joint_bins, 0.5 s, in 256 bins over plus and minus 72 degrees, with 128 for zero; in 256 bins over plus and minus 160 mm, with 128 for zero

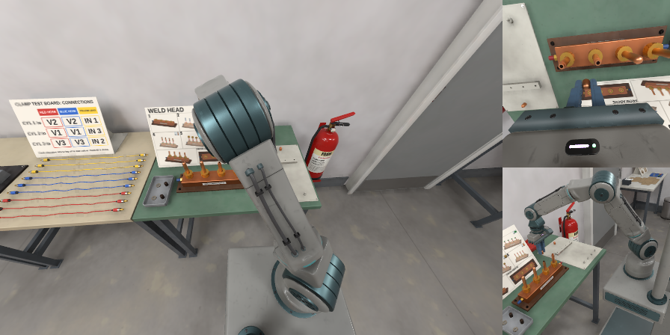R joints -53 31 -36 94 20 62 10, 529 240 175, 1 0 -100, -2 100 0, 15. Torso joints 497. Base. Head -2 50. Camera 0 147 678, 65 -3 -76, -4 -100 0

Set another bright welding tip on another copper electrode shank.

122 127 128 131 128 126 133 0 128 128 128 128 128 128
